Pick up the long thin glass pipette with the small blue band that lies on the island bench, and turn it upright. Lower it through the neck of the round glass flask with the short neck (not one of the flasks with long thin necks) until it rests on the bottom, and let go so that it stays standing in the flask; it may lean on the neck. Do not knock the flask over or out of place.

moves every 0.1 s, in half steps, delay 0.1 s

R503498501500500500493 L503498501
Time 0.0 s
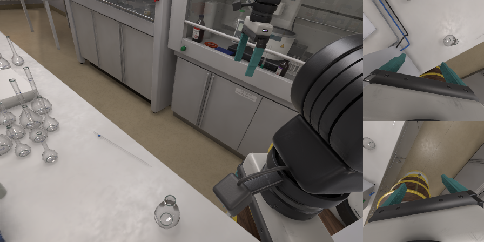C539 R565567413500600500491500600110e652491404 L535583278500600500491500600110e622501290

R492502497500502500500
R472508494501504502485
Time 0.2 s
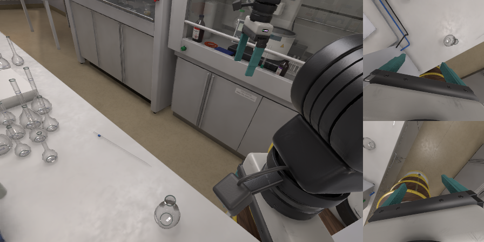C539 R565567413500600500491500600110e652491404 L535583278500600500491500600110e622501290

R450516490500506504500
R431522489501508506477
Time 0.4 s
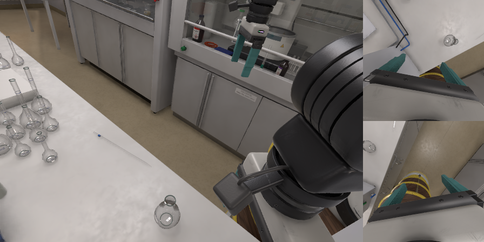C539 R560568412499600500493500600102e649491404 L535583278500600500491500600110e622501290

R416526486502510508500
R405532482503512510493
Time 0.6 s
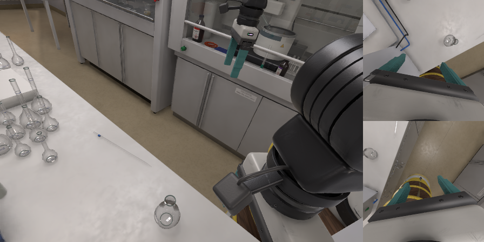C539 R552571411497600501496499600087e643492404 L535583278500600500491500600110e622501290

R400536482503512510500
R399538481500512509492
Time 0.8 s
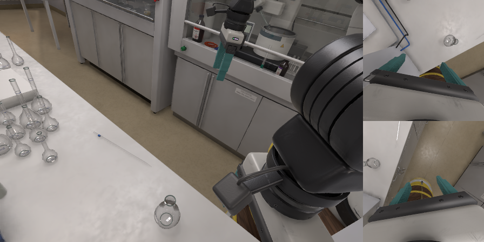C539 R541575409494600502501498600080e634493404 L535583278500600500491500600110e622501290

R399538481500512509500
R400540482503512510493
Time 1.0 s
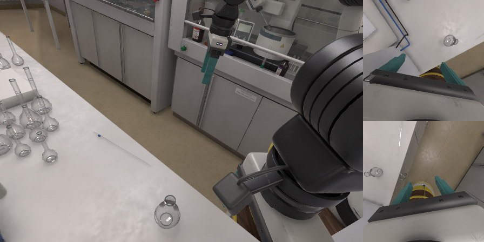C539 R529580407492600502506498600072e624496404 L535583278500600500491500600110e622500290

R401544484503512510500
R401546484501512511493
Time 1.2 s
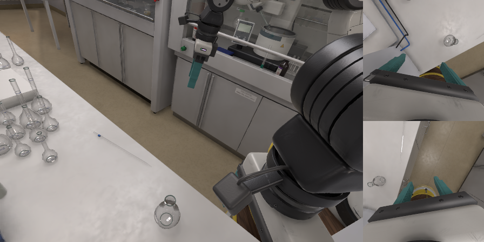C539 R518584405489599504510497599065e615499403 L535583278500600500491500600110e622500290

R403548483501512511500
R405548482503512510492
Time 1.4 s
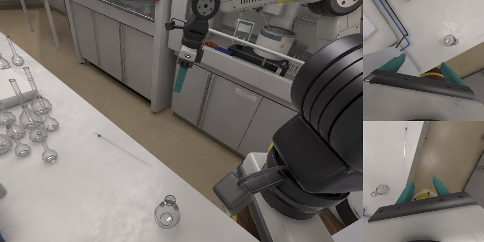C539 R507590403486599505515497599058e605504402 L535583278500600500491500600110e622500290

R406550484503512510500
R407554486503512510500
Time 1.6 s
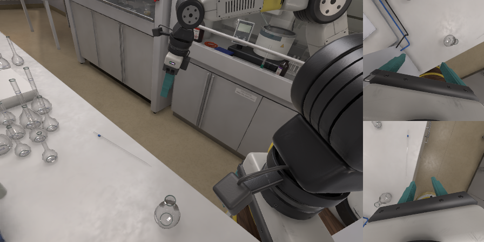C539 R496595401484598506520497598050e596509400 L535583278500600500491500600110e622500290

R408558485501512511500
R410560484501512511500
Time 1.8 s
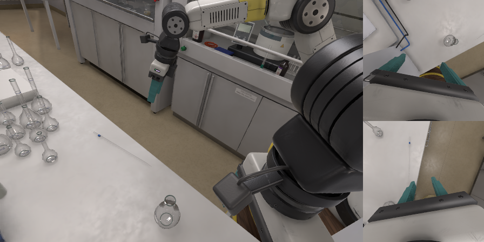C539 R486602399481598508524497597050e588516398 L535583278500600500491500600110e622500290

R414564487503514510500
R417568487503514510500
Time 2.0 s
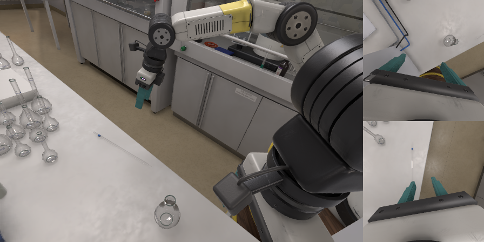C539 R476609397479597509529497596050e579524395 L535583278500600500491500600110e622500290

R419572488502512512500
R424576488502512512500
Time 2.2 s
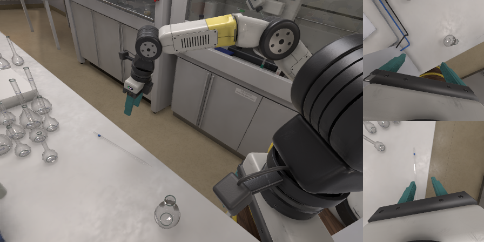C539 R467617396477597511534497594050e572534392 L535583278500600500491500600110e622500290

R432580491503514510500
R439588491503514510500
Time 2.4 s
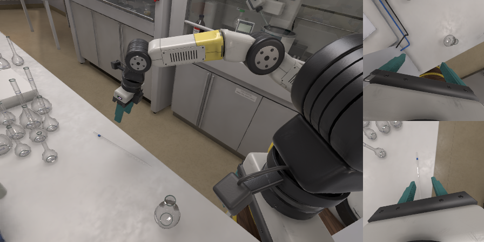C539 R458625394474596513539498592050e565544389 L535583278500600500491500600110e622500290

R452588494502514512500
R467582497501512511500
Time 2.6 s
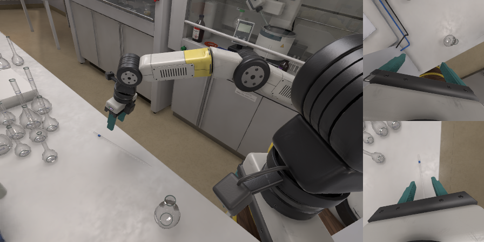C539 R452636393472595516544498590050e560557387 L535583278500600500491500600110e622500290

R482564500502510508500
R494548501501506506500
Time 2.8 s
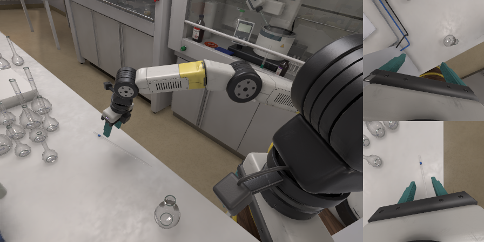C539 R449644393470594517548499588050e558566385 L535583278500600500491500600110e622500290

R500526500500504504500
R503510501
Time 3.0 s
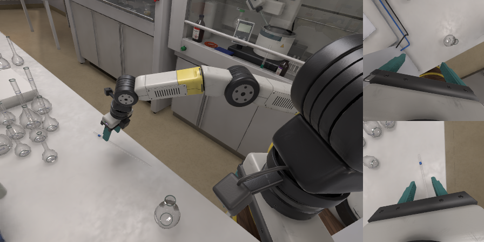C539 R448649393468593518550500587050e557570384 L535583278500600500491500600110e622500290

R503500501501500502500
hold
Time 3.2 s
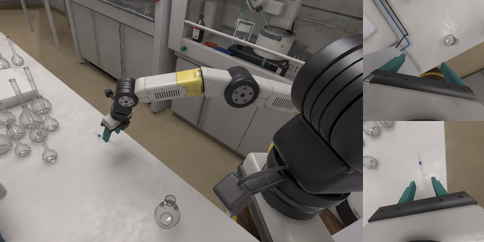C539 R448650393468593519550500586050e557571384 L535583278500600500491500600110e622500290

hold
R504508500
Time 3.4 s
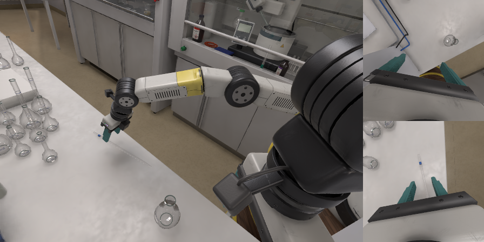C539 R447649393468593519550500587050e557570384 L535583278500600500491500600110e622500290

R504522500
R504536500
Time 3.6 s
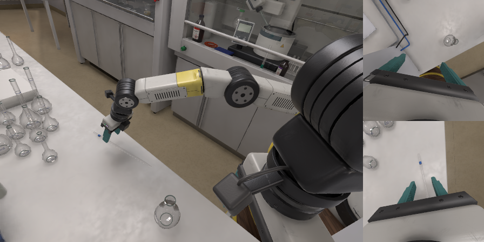C539 R448651393468593519550500587050e557571384 L535583278500600500491500600110e622500290

R503544501500500500485
R503540501
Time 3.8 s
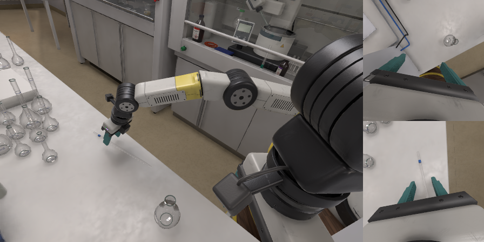C539 R447656393468593519550500587050e556573384 L535583278500600500491500600110e622500290

R504524503
R505510502
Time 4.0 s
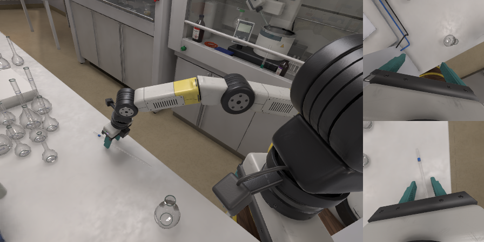C539 R447660393468593519550500587036e556577384 L535583278500600500491500600110e622500290

hold
hold
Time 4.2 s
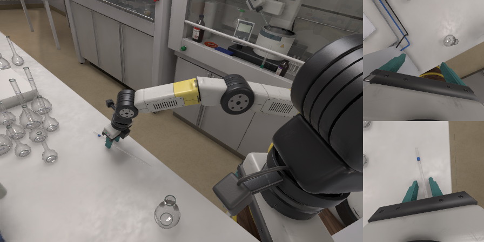C539 R447661393468593519550500586035e556578384 L535583278500600500491500600110e622500290

R504498500500500500465
hold
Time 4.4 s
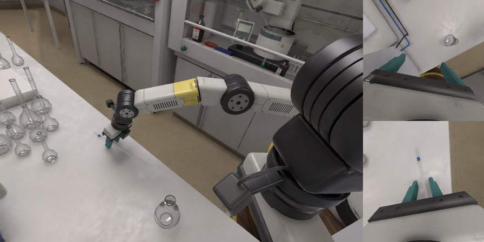C539 R447661393468593519550500587025e556578384 L535583278500600500491500600110e622500290

hold
hold
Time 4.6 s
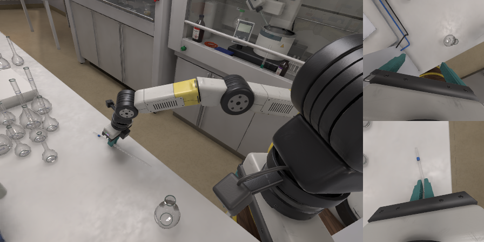C539 R447661393468593519550500587008e556578384 L535583278500600500491500600110e622500290

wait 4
R507496501
R510496502
hold
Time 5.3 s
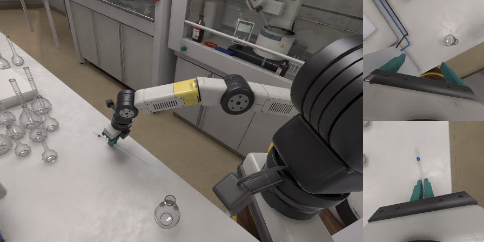C539 R448661393468593519550500586008e556577384 L535583278500600500491500600110e622500290

hold
hold
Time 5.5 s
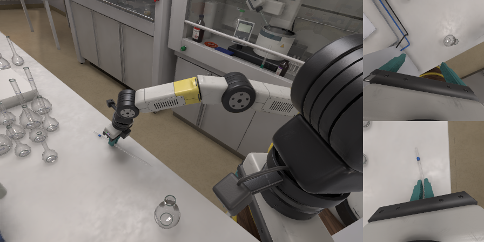C539 R448660393468593519550500586008e556576384 L535583278500600500491500600110e622500290

R504480500
R504458498499500503500
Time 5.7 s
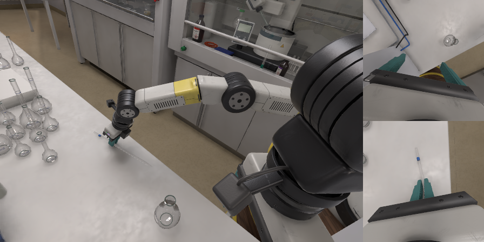C539 R448660393468593519550500586008e556576384 L535583278500600500491500600110e622500290

R501436493496496505500
R498424488492492506500
